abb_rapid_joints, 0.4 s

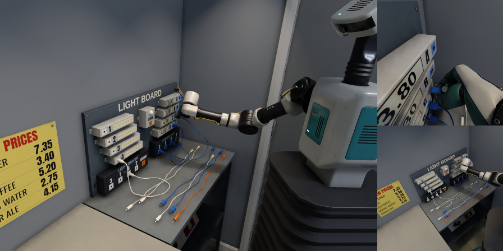R joints 22 45 70 -6 -81 121, 449 -704 205, 49 -31 -82, -53 -85 1, 1, tips 15 36 124, 16 60 125, 7 45 62, -10 43 56, -22 42 51. Torso joints 457. Base. Camera 511 654 701, -8 -92 -38, -100 6 6
MoveAbsJ [22.4,44.6,70.2,-6.2,-80.8,120.8], vmax, fine, tool0;
g_MoveTo 1.3;
Set_thumb [14.7,36.1,123.6];
Set_index [15.6,60.1,124.9];
Set_middle [6.9,44.7,62.0];
Set_ring [-10.0,43.2,55.6];
Set_little [-22.5,41.5,50.9];
Set_torso [457.4];
Set_base [0.0,0.0,0.0];

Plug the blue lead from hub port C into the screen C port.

MoveAbsJ [26.8,42.4,65.0,-9.0,-78.2,119.0], vmax, fine, tool0;
g_MoveTo 0.0;
Set_thumb [20.3,71.1,105.6];
Set_index [23.6,24.9,104.8];
Set_middle [6.9,44.8,62.0];
Set_ring [-10.1,43.3,55.4];
Set_little [-21.6,42.0,50.5];
Set_base [-0.1,0.0,0.0];
